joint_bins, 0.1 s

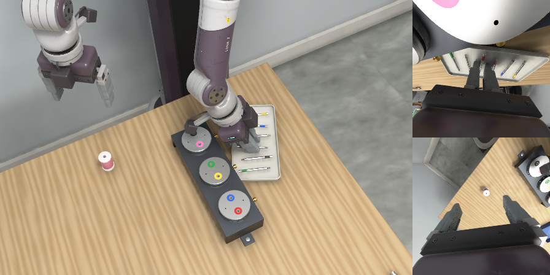R joints 24 6 44 100 0 29 2, 359 -321 213, 0 0 -100, 44 90 0, 94. L joints -37 65 28 62 -38 40 140, 451 3 21, 14 40 -91, -94 34 0, 14. Torso joints 802. Camera 1004 -222 983, -53 11 -84, 27 96 -4

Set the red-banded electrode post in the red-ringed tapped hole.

128 128 128 128 128 128 128 255 128 128 128 128 128 128 128 0 128
